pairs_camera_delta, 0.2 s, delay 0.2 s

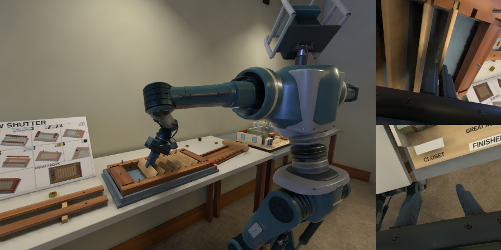R 621 10 1151, 0 98 19, 84 -11 53, 63. L -176 182 785, -45 89 -7, -70 -40 -59, 5. Base. Camera 388, 0 -98 -19

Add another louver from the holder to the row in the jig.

R: position x=+0 y=+0 z=+0 | L: position x=-4 y=+6 z=+0 rotation rx=-2.4 ry=-1.3 rz=-2.3 grip=-5 | base forward=+0 left=+0 turn_left=+0.0
